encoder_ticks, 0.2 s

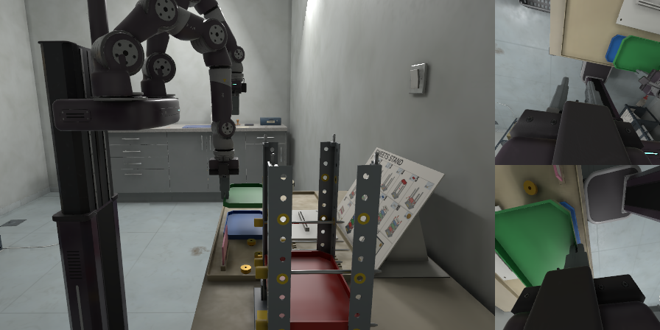R joints -39 44 48 85 13 2 116, 304 14 128, 0 1 -100, -100 0 0, 2. L joints 28 6 26 115 0 32 -27, 330 332 386, -1 0 -100, 1 -100 0, 34. Torso joints 926. Base. Camera 386 -1042 444, -1 98 -20, 100 0 -1
1599,2554,2597,3015,2197,2067,3372,2,2364,2119,2349,3361,2046,2414,1738,34,926,0,0,2048

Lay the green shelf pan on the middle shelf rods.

1656,2428,2578,3137,2107,2097,3406,0,2362,2107,2369,3349,2045,2416,1740,34,927,0,0,2048
